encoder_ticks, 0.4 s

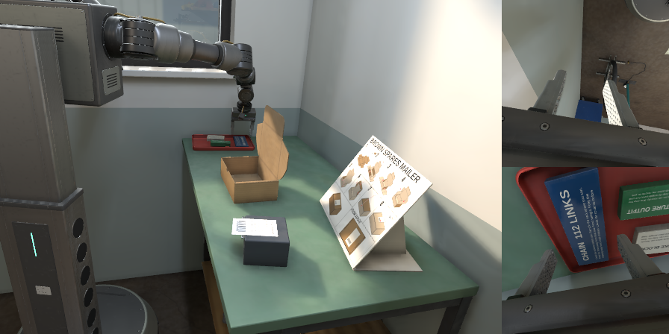R joints 78 51 -102 56 -52 6 87, 618 -543 917, 26 5 -96, -20 98 0, 80. L joints 121 -13 -113 117 -72 28 -50, 364 68 1123, 1 42 -91, -98 -16 -8, 50. Torso joints 856. Base. Camera -993 -642 1407, 92 3 -38, 5 -100 6
2931,2629,886,2686,1459,2119,3039,80,3426,1905,759,3379,1224,2370,1479,50,856,0,0,2048

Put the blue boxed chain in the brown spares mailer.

2922,2630,892,2689,1469,2112,3049,80,3426,1904,758,3377,1224,2371,1478,50,856,0,0,2048
